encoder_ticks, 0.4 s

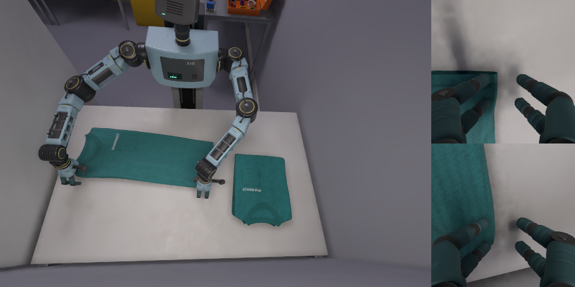R joints 60 56 -56 60 71 -79 5, 568 -492 30, 16 -2 -99, 98 -10 16, 35, tips 19 -25 131, 19 25 131, -19 25 131, -19 -26 131. L joints 86 16 -101 57 -92 70 36, 623 109 30, 16 -1 -99, 98 -10 16, 34, tips 19 25 132, 19 -25 131, -19 -25 131, -19 25 131. Torso joints 650. Base. Camera 859 75 1056, -43 9 -90, 1 100 9
2729,2690,1410,2726,2857,1149,2100,35,19,-25,131,19,25,131,-19,25,131,-19,-26,131,3025,2231,894,2692,1000,2840,2462,34,19,25,132,19,-25,131,-19,-25,131,-19,25,131,650,0,0,2048

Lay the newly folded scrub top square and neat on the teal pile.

2770,2706,1419,2768,2858,1090,2123,35,19,-26,131,19,26,131,-19,25,131,-19,-26,131,3070,2237,911,2710,1015,2883,2466,34,19,25,131,19,-25,131,-19,-25,131,-19,25,131,651,0,0,2048
